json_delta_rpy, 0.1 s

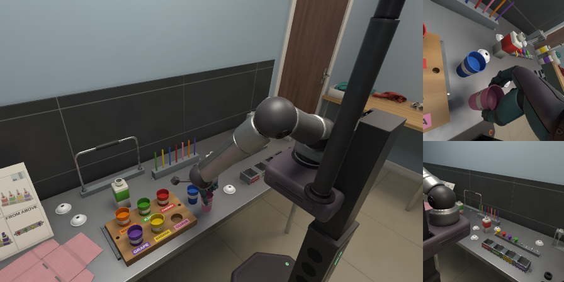R 312 284 97, -12 -13 -98, 73 -68 0, 45, tips 15 14 124, 24 74 126, 6 75 126, -10 40 59, -21 39 54. Base. Camera -256 783 828, 64 -57 -52, -64 -77 5

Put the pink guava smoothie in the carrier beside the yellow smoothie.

{"arm": {"position": {"x": 4.0, "y": 20.1, "z": 6.4}, "rotation": {"roll": 0.0, "pitch": 0.0, "yaw": 3.2}, "grip": 0.31}}
